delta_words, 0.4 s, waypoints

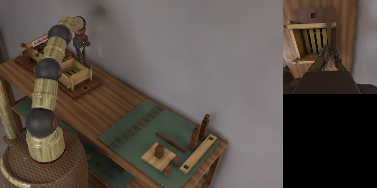R -332 1211 1702, 0 100 0, 69 0 73, 11. Base. Camera 2161, 3 66 75, 100 -5 0

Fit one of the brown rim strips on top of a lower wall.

R down 14 tipaway 0 close 5
